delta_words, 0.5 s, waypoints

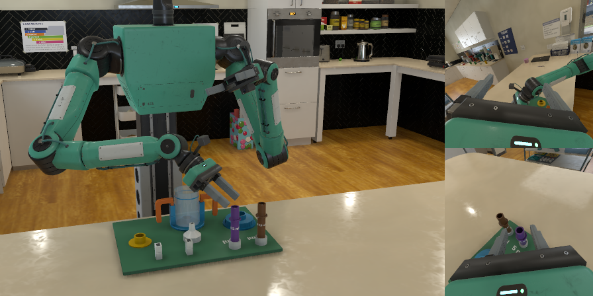R 17 488 1204, 73 57 -36, -44 0 -90, 50. L 5 218 1399, -60 7 -79, -70 43 57, 110. Base. Camera 1515, 0 28 96, 100 0 0

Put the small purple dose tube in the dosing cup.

R right 12 down 30 near 6 tipaway 0 L right 0 B500500500
